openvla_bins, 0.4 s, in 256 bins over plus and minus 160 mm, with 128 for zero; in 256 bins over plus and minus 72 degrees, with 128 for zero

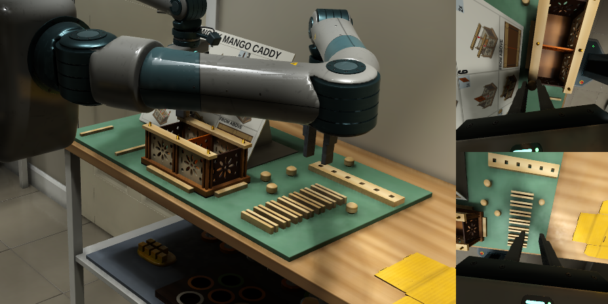R 182 4 1536, -5 92 38, 67 31 -68, 38. L -105 -102 1854, -5 92 38, -52 31 -80, 24. Camera 747, 5 -92 -38

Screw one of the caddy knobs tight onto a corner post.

128 128 128 128 128 128 76 128 128 129 129 128 128 77
